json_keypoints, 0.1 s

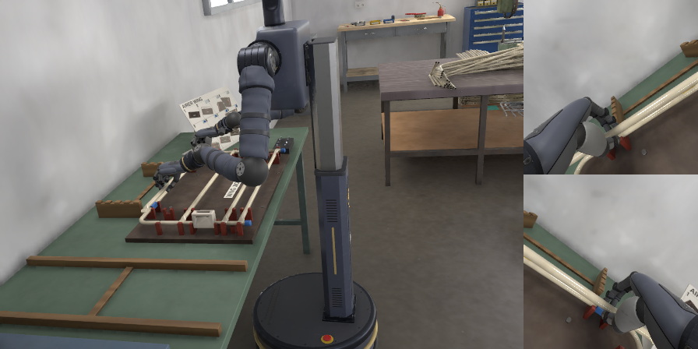R 489 -196 910, 43 1 -90, 90 2 43, 9, tips 15 33 124, 24 57 126, 6 58 125, -10 42 56, -22 42 51. L 482 184 911, 43 1 -90, -90 -2 -43, 9, tips 15 -34 125, 24 -57 126, 6 -59 125, -10 -42 56, -22 -42 51. Base. Camera -301 1628 1562, 25 -89 -37, -97 -23 -11
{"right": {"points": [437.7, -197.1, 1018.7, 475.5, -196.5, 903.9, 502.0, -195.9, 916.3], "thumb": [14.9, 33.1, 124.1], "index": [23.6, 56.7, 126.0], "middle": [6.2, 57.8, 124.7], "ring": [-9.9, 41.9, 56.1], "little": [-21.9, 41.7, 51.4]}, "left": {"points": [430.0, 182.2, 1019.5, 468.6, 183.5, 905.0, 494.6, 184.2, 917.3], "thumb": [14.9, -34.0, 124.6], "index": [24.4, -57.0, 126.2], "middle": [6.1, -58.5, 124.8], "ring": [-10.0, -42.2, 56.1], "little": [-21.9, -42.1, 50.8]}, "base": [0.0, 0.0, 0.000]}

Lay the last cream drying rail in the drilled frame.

{"right": {"points": [401.8, -212.9, 1007.9, 443.5, -212.1, 895.0, 461.7, -211.6, 903.4], "thumb": [16.8, 43.3, 120.6], "index": [22.3, 50.0, 122.8], "middle": [5.8, 53.6, 122.7], "ring": [-9.9, 42.1, 55.8], "little": [-21.2, 40.9, 52.1]}, "left": {"points": [392.9, 165.0, 1008.1, 435.2, 166.4, 895.4, 453.3, 166.9, 903.9], "thumb": [16.2, -47.3, 120.8], "index": [22.4, -49.2, 123.6], "middle": [6.1, -54.7, 123.3], "ring": [-10.4, -41.7, 56.7], "little": [-21.3, -41.7, 51.0]}}
